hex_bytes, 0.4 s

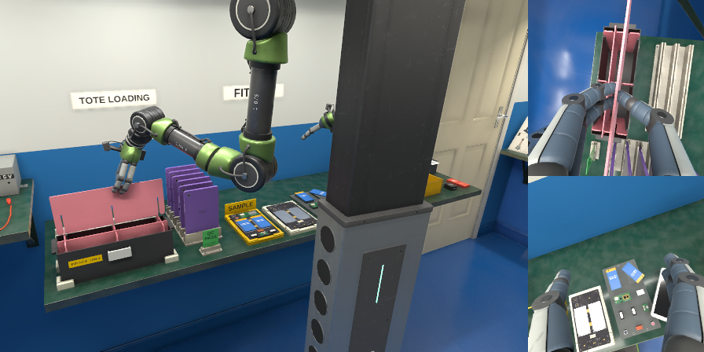R 252 424 1519, -20 76 62, 97 5 25, 126, tips 0 -75 146, 12 74 147, -12 74 147. L -426 469 1040, -31 90 -30, -50 11 86, 0, tips 0 8 144, 12 -6 146, -12 -6 146. Base. Camera 1542, 1 37 93, 100 -3 0

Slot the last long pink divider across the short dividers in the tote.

8008008008008008000008008008008008008008008008007B28238998268277F6FFF800800800800800800800800800800800800
